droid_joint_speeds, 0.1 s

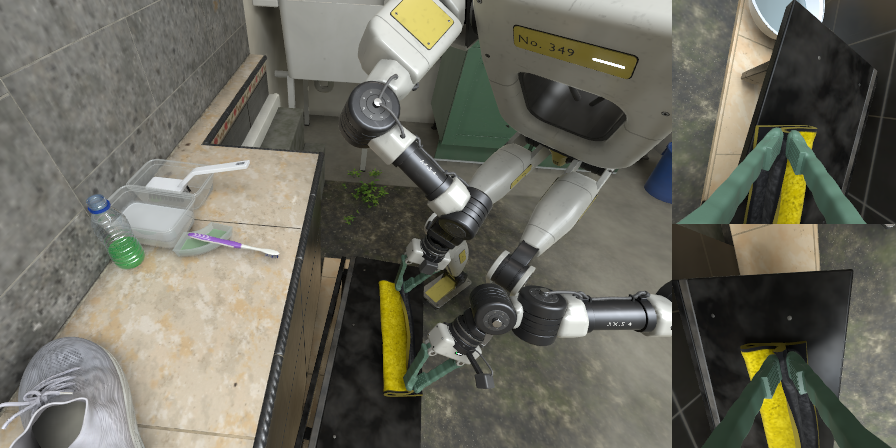R joints 108 -8 -125 93 -75 -33 153, 416 -63 431, 21 -20 -96, -70 66 -28, 7. L joints 51 21 -47 96 -6 -61 -71, 594 128 431, 52 -13 -85, 64 -60 48, 5. Torso joints 203. Camera 933 228 1200, -48 -53 -70, -77 64 3

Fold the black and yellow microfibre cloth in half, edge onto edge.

[0.01, 0.01, 0.01, 0.06, -0.03, 0.00, 0.04, 0.71, -0.02, 0.02, 0.00, 0.05, 0.07, 0.02, -0.13, 0.67, 0.001]
